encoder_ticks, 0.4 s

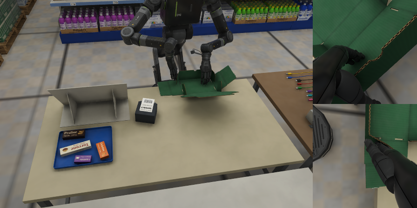R joints 56 46 -67 108 67 -92 7, 365 -221 871, -39 -45 -81, 52 61 -59, 29, tips 55 104 74, 27 144 97, 5 153 103, -17 145 98, -40 123 85. L joints 27 25 -55 106 10 -70 43, 433 52 794, 4 -1 -100, -95 30 -5, 96, tips 16 8 123, 21 -104 125, 4 -107 125, -12 -107 122, -28 -105 102. Torso joints 333. Base. Camera 1632 -639 1843, -68 19 -71, 25 97 2
2681,2575,1282,3275,2805,996,2123,29,55,104,74,27,144,97,5,153,103,-17,145,98,-40,123,85,2359,2337,1421,3259,2165,1255,2533,96,16,8,123,21,-104,125,4,-107,125,-12,-107,122,-28,-105,102,333,0,0,2048

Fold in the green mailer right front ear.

2696,2467,1264,3225,2774,974,2173,29,55,105,74,27,143,97,4,154,102,-18,145,97,-40,123,85,2361,2333,1417,3244,2188,1245,2525,85,16,10,123,21,-106,125,5,-95,128,-13,-107,122,-28,-104,103,333,0,0,2048
